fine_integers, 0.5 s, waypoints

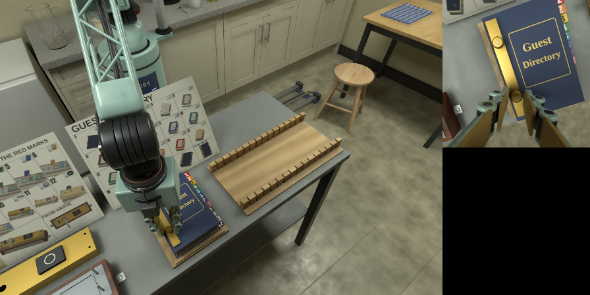R 953 -273 950, 0 0 -100, 45 90 0, 29. Base. Camera 1310 -313 1618, -56 36 -74, 57 82 -4
95272,-27260,95005,7193,30574,-25,2882,0,0,0

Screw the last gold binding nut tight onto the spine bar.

95286,-27259,94991,7260,30559,-25,0,1,16,-2
